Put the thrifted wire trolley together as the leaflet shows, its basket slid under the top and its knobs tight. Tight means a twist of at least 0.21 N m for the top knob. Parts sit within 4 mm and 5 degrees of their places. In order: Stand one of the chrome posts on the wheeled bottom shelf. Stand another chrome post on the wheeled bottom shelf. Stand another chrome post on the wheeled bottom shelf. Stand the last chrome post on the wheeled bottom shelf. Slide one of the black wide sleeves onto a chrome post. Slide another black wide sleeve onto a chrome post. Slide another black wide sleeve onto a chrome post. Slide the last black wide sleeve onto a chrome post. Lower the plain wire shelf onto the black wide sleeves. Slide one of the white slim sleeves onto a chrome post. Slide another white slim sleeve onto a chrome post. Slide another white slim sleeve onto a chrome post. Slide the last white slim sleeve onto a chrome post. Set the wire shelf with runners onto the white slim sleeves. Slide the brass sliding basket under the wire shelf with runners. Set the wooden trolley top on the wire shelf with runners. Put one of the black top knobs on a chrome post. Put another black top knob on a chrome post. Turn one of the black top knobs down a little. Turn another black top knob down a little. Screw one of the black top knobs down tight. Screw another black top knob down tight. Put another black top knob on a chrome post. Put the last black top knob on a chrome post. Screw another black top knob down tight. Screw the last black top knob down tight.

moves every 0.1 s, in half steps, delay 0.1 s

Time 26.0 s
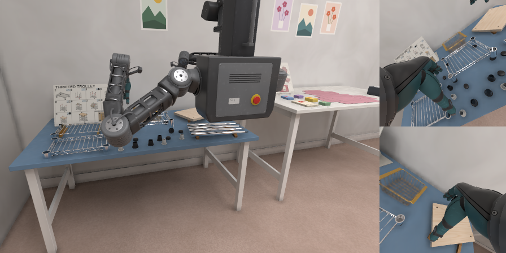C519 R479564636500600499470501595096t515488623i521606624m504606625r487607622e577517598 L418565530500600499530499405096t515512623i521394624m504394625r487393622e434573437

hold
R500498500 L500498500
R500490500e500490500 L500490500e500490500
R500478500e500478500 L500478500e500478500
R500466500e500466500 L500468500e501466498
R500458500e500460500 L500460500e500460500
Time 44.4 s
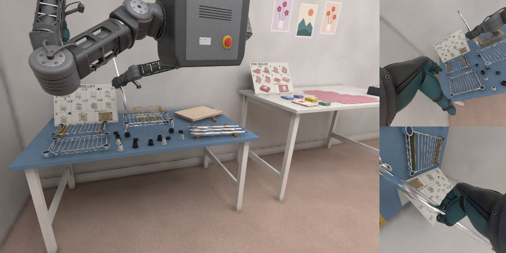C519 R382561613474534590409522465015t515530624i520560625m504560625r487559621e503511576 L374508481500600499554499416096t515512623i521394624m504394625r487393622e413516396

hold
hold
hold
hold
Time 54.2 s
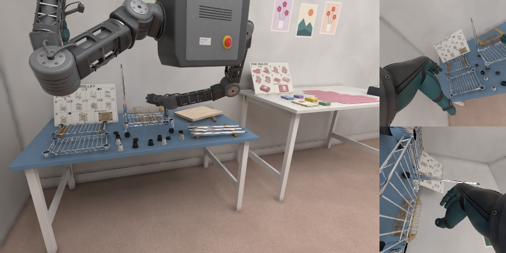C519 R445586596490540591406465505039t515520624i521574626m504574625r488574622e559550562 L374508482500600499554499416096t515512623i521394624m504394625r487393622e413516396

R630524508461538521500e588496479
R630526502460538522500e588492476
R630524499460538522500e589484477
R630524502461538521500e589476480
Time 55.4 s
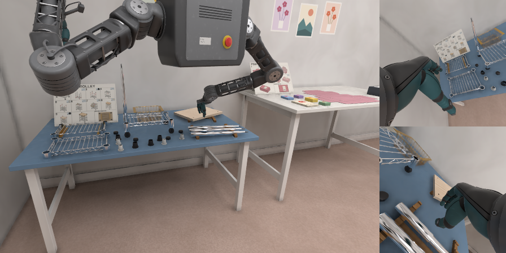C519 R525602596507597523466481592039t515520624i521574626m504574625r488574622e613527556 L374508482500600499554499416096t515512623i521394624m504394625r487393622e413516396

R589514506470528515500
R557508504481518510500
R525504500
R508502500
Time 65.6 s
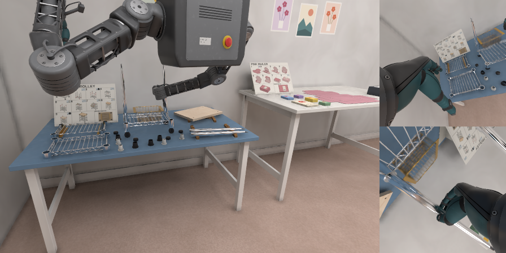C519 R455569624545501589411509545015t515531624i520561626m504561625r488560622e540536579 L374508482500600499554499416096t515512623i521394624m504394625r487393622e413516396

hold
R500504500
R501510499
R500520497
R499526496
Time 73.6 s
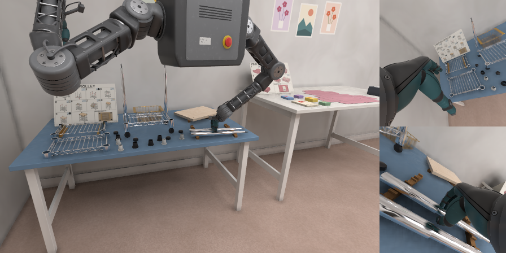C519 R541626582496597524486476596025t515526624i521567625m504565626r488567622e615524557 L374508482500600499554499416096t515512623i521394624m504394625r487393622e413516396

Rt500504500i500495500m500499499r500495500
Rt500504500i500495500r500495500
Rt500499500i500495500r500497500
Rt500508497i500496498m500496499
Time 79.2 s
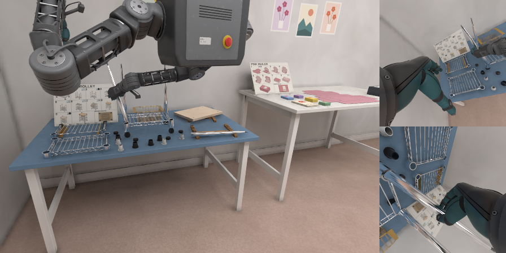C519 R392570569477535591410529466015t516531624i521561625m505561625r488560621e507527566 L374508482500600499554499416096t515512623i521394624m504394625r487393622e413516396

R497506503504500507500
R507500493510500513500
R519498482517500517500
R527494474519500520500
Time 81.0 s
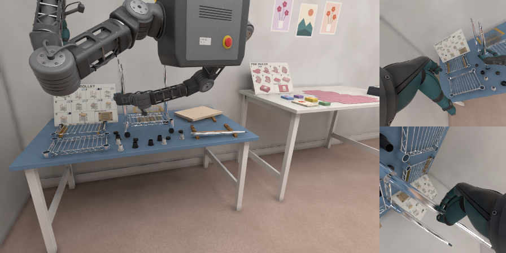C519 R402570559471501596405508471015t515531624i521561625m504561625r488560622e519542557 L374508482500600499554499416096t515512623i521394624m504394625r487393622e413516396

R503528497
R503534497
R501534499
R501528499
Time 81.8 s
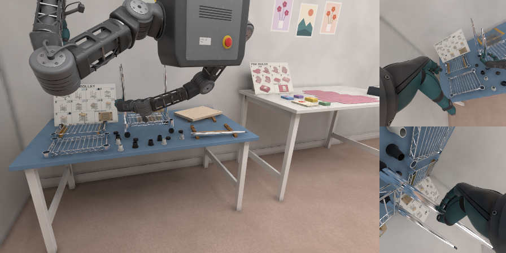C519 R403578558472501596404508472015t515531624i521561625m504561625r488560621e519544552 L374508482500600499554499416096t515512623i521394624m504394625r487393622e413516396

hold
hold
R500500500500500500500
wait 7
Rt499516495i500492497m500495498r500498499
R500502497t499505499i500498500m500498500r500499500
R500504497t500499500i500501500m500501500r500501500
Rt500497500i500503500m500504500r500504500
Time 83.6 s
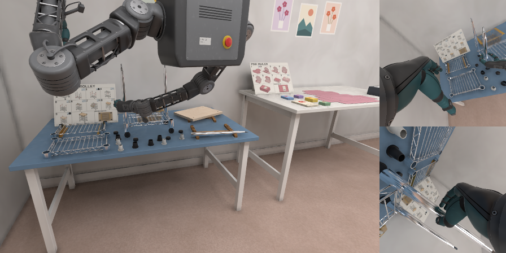C519 R403579558471501596404508471033t515522624i521570625m504570625r488569622e519544552 L374508482500600499554499416096t515512623i521394624m504394625r487393622e413516396

hold
hold
hold
hold
R501498499
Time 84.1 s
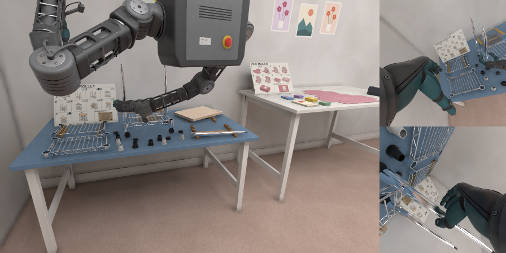C519 R403579558471501596404508471038t515520624i521573625m504573625r488574621e519544552 L374508482500600499554499416096t515512623i521394624m504394625r487393622e413516396

R503496489
R507494476
R516488456
R528486445497502500500e523522475
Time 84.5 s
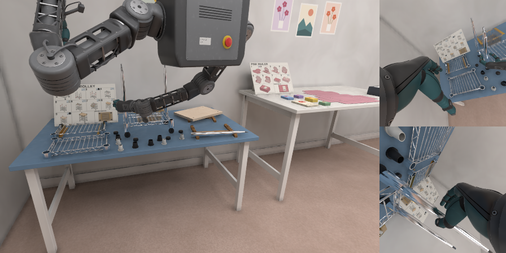C519 R404578555471501596404508471038t515520624i521573625m504573625r488574621e519545552 L374508482500600499554499416096t515512623i521394624m504394625r487393622e413516396

R549492450491506506500e543532470
R571500467487512513500
R598510492481520518500
R616516510476524524500
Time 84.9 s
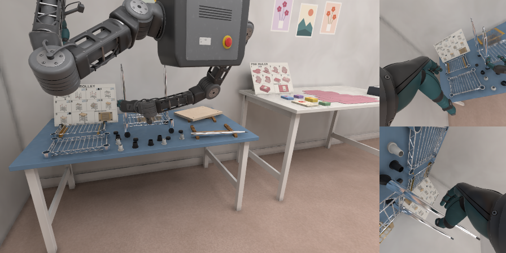C519 R415577547476506597403501476038t515520624i521573625m504573625r488574621e527550547 L374508481500600499554499416096t515512623i521394624m504394625r487393622e413516396

R626520518471526525500
R627522519473528526500e592518506
R627522519473528526500e590512504
R626522520473528526500e593506504
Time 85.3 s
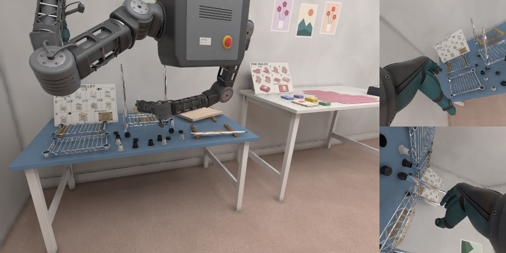C519 R441582550491523597402481496038t515520624i521573625m504573625r488574621e545555548 L374509482500600499554499416096t515512623i521394624m504394625r487393622e413516396

R628520520473528524500e596500501
R627522519473526524500e596494501
R627522516476526524500e598490500
R627522513474526525500e596484499
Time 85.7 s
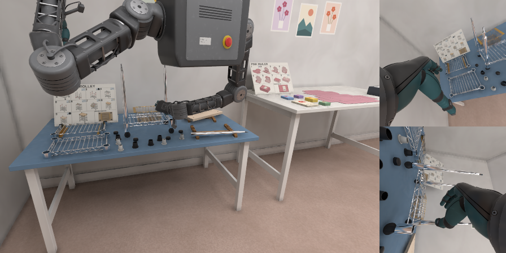C519 R466587554503541591408466518038t515520624i521573625m504573625r488574621e564555549 L374508482500600499554499416096t515512623i521394624m504394625r487393622e413516396

R629522512470530526500e595478497
R627524516466534531500e595470497
R626526520463536533500e593464499
R626526523461538535500e595454503
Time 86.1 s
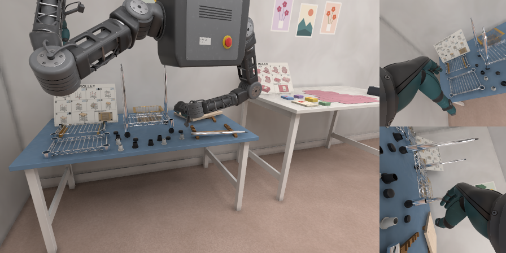C519 R492592556511562578422457545038t515520624i521573625m504573625r488574621e584551549 L374508482500600499554499416096t515512623i521394624m504394625r487393622e413516396

R628528526460538536500e595444509
R628528526460540536500e593432516
R628528526460538536500
R627526527460538536500
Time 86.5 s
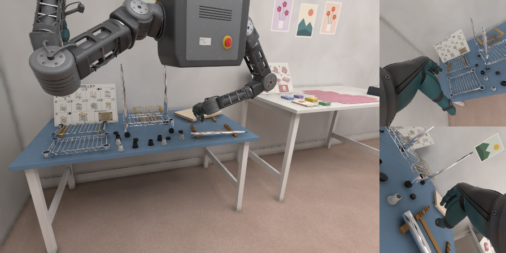C519 R518599560510584554449458575038t515520624i521573625m504573625r488574621e603539550 L374508482500600499554499416096t515512623i521394624m504394625r487393622e413516396

R623528526461536535500
R611524523466534531500
R585520518473526524500
R555512511483518517500
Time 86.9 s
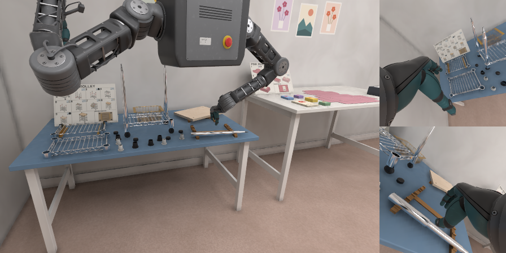C519 R541604564500596529477472593038t515520624i521573625m504573625r488574621e618520556 L374508482500600499554499416096t515512623i521394624m504394625r487393622e413516396

R527506505491508508500
hold
hold
hold
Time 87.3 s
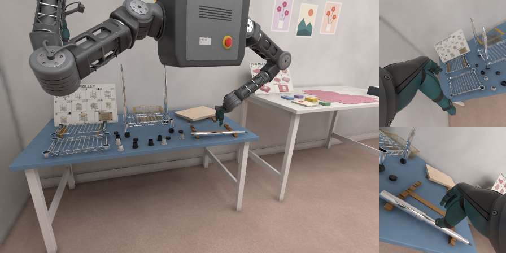C519 R546606565496597523484476596038t515520624i521573625m504573625r488574621e622512559 L374508482500600499554499416096t515512623i521394624m504394625r487393622e413516396

hold
R499502501
R499512501
R497524503
R494542506
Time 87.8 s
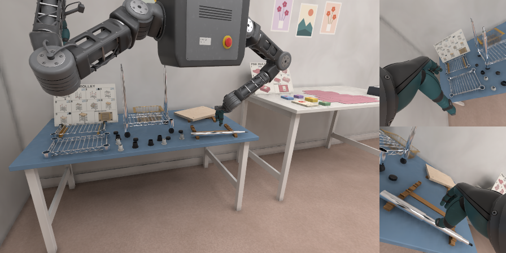C519 R546606565496597524484476596038t515520624i521573625m504573625r488574621e621513558 L374508482500600499554499416096t515512623i521394624m504394625r487393622e413516396

R491556508
R491564511e478540491
R493560510
R496548510
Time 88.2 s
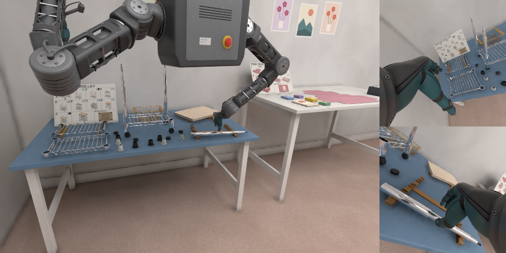C519 R545617567496597524484476596038t515520624i521573625m504573625r488574621e619520556 L374508482500600499554499416096t515512623i521394624m504394625r487393622e413516396

R498536507
R500524506
R500514503
R499506501
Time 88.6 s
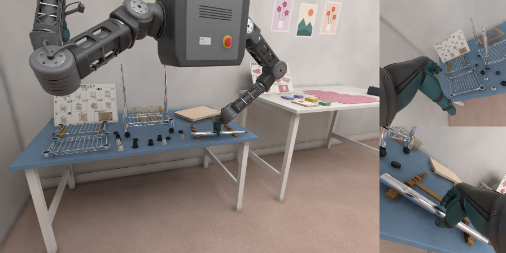C519 R544625568496597524484476596038t515520624i521573625m504573625r488574621e616524555 L374508482500600499554499416096t515512623i521394624m504394625r487393622e413516396

R500502500
hold
hold
Rt500506500i500495500m500496500r500495500
hold
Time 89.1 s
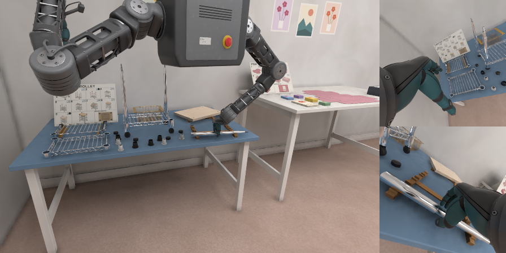C519 R544625568496597524484476596038t515520624i521573625m504573625r488574621e615525555 L374508482500600499554499416096t515512623i521394624m504394625r487393622e413516396

Ri500495500m500496500r500495500
Rt500505500i500495500m500496500r500495500
Rt500504500i500495500m500496500r500495500
Rt500504500i500495500m500496500r500495500
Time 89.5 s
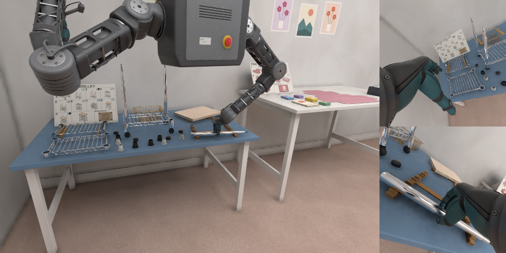C519 R544625568496597524484476596025t515527624i521567625m504568625r488567621e616525555 L374508482500600499554499416096t515512623i521394624m504394625r487393622e413516396

Rt500504500i500495500m500496500r500495500
Rt500504500i500495500m500496501r500495500
Rt500499500i500500499m500496501r499500500
Ri500501499m500495500r500501500
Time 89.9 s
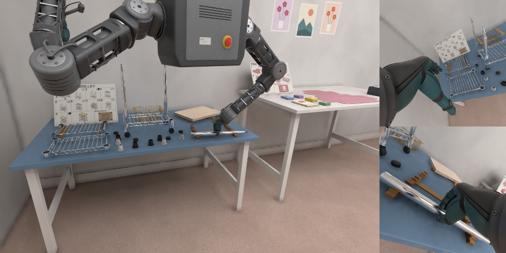C519 R544625568496597524484476596018t515530625i521563626m504563626r488562622e616525555 L374508482500600499554499416096t515512623i521394624m504394625r487393622e413516396

Rt500507498i500495499m500499499r500499499
Rt501518495i500490498m500497498
Rt502525492i499485496m500494497r500497499
Rt502525491i499485495m500492497
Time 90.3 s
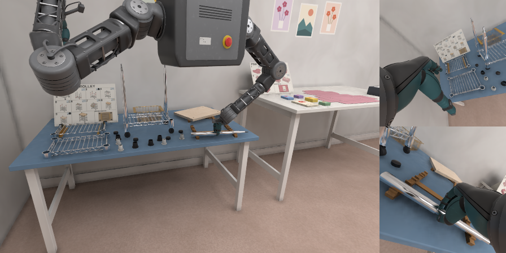C519 R544625568496597524484476596016t515531624i521562626m504563625r487562621e616525555 L374508482500600499554499416096t515512623i521394624m504394625r487393622e413516396

R500500500r501497499
Rr501496499
hold
Ri499485494r500497499
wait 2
R500492500
R500482500
R500458500
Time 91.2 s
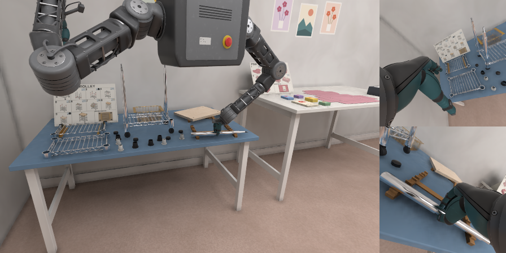C519 R544625568496597523484476596015t515532624i521562625m504562625r488562621e616524555 L374508482500600499554499416096t515512623i521394624m504394625r487393622e413516396

R500436500
R496412501501498499500
R489400505503496494500
R464406515509486486500
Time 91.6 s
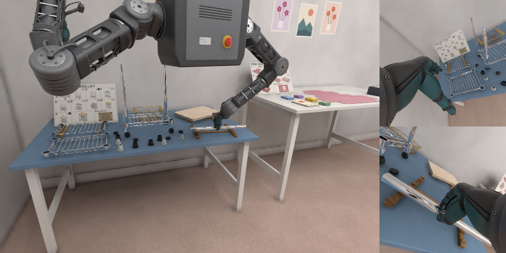C519 R544614568496597524483476596015t515531624i521562625m503562625r488561621e619518557 L374508482500600499554499416096t515512623i521394624m504394625r487393622e413516396

R436420523515476475500
R408438531522466462500e463546514
R391448536526458455500e445566515
R383454535529452452500e433572515
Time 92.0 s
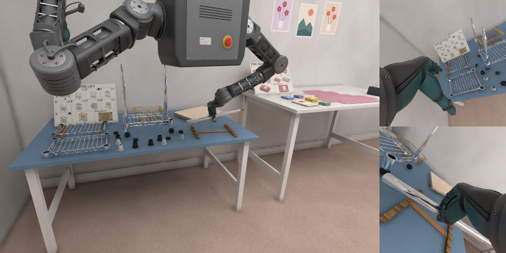C519 R533597573508594533465472589015t515531624i521562625m503562625r488561621e617518561 L374508482500600499554499416096t515512623i521394624m504394625r487393622e413516396

R382452528528452451500e426568516
R383448505528452451500e416568514
R380442488528452451500e408564514
R381440481528452451500e401556515
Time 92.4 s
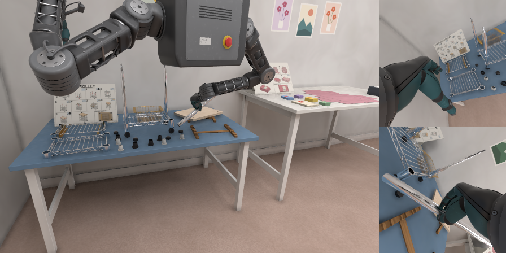C519 R510587579522580555430474566015t515532624i521562625m503562625r488561621e602532564 L374508482500600499554499416096t515512623i521394624m504394625r487393622e413516396

R384438490528452451500i500484495m501494498e399540522
R389440515528452451500e407520537
R397440544528454451500e417498550
R406444564528454454500e431478558
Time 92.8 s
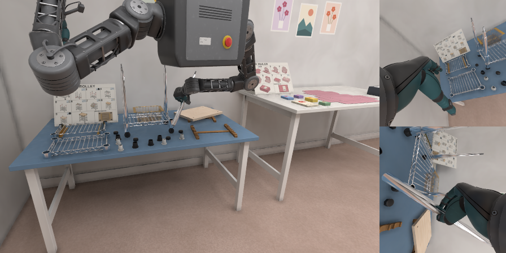C519 R487574578524559577407492535015t516532624i522562626m504562626r488561621e582541568 L374508481500600499554499416096t515512623i521394624m504394625r487393622e413516396

R413446568523458458500e443468559
R434458556517466466500
R454470539512478478500
R479486518506488489500
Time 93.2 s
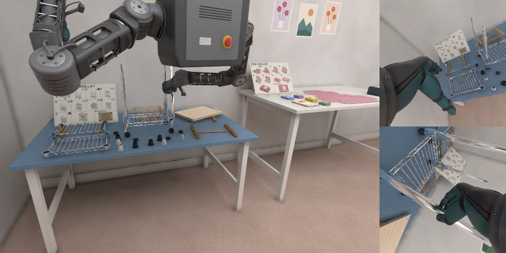C519 R469563591514538591402516508015t516532624i522562626m504562626r488561621e570536579 L374508482500600499554499416096t515512623i521394624m504394625r487393622e413516396

hold
hold
hold
Rt500524491i498483493
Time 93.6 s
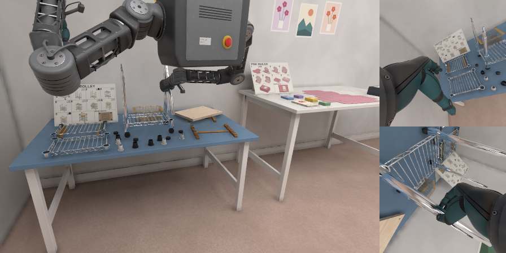C519 R467561593511535593402521504015t516532624i522562626m504562626r488561621e569535581 L374508482500600499554499416096t515512623i521394624m504394625r487393622e413516396

hold
hold
R496508499500500497500
R489516497499498496500
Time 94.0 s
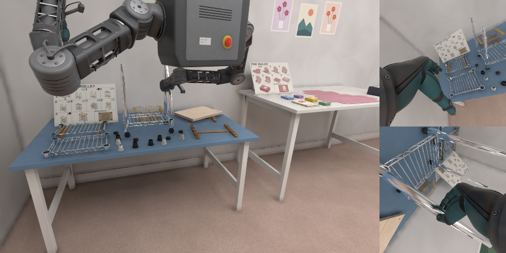C519 R467561593511535593402521504015t516532624i520562626m504562626r488561621e569535581 L374508482500600499554499416096t515512623i521394624m504394625r487393622e413516396

R485526496497498494500
R483530497497498494500
R486530503
R489524508
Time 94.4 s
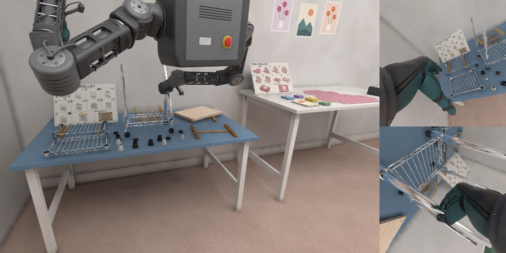C519 R464566593511536593403524502015t516532624i520562626m504562626r488561621e566536580 L374508482500600499554499416096t515512623i521394624m504394625r487393622e413516396

R494516511
R496510510501500501500
R500504500508500506500
R504500487515500507500
